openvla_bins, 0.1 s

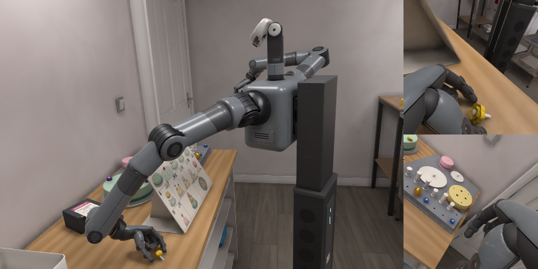R 235 -200 1821, 8 96 28, -98 3 20, 22, tips 17 20 124, 26 73 125, 6 43 75, -13 40 67. L -151 394 1019, 61 76 -22, -52 17 -84, 23, tips 17 -19 124, 26 -73 125, 6 -44 75, -13 -40 66. Base. Camera 671, -8 -95 -29

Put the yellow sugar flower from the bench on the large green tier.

128 128 128 128 128 128 60 128 128 128 128 128 128 128 128 128 128 128 128 128 129 129 128 128 128 62 128 128 128 128 128 128 128 128 128 128 128 128 128 128 128
